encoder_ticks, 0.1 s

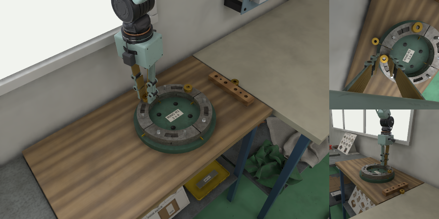R joints 79 47 96 0 37 -93, 181 -810 902, 0 0 -100, -23 97 0, 30. Torso joints 150. Base. Camera 554 -224 1585, -41 -53 -74, -76 65 -5
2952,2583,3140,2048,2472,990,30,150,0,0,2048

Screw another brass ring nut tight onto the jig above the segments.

2952,2583,3140,2049,2472,1149,23,150,0,0,2048
